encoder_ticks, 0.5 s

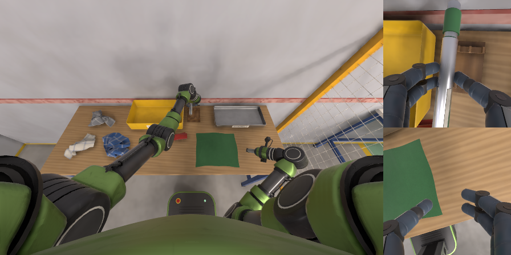R joints 47 -12 127 52 -114 71, 376 -372 161, 37 -4 -93, -24 -97 -5, 42, tips 0 -30 146, 12 29 147, -12 28 147. L joints -18 44 47 24 -67 93, 765 2 140, 36 19 -91, 0 -98 -20, 17, tips 0 17 144, 12 -19 146, -12 -17 146. Torso joints 740. Base. Head 0 58. Camera 104 -1 881, 53 0 -85, 0 -100 0
2588,1908,3491,2643,752,2859,42,0,-30,146,12,29,147,-12,28,147,1848,2551,2585,2323,1284,3111,17,0,17,144,12,-19,146,-12,-17,146,740,0,0,2048,2048,2709

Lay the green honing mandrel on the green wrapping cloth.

2590,1907,3493,2644,751,2860,42,0,-30,146,12,29,147,-12,29,147,1843,2467,2738,2337,1218,3106,3,0,-9,131,12,6,135,-12,7,135,740,0,0,2048,2047,2709
